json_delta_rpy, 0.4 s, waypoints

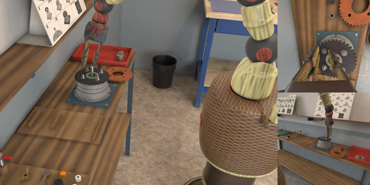R 713 -53 143, 24 0 -97, -97 -2 -24, 27. Base. Camera 373 1166 800, 7 -84 -54, -99 -12 6

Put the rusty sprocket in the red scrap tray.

{"arm": {"position": {"x": -38.2, "y": -37.3, "z": 7.8}, "rotation": {"roll": -5.8, "pitch": 4.2, "yaw": 29.6}, "grip": 0.45}}
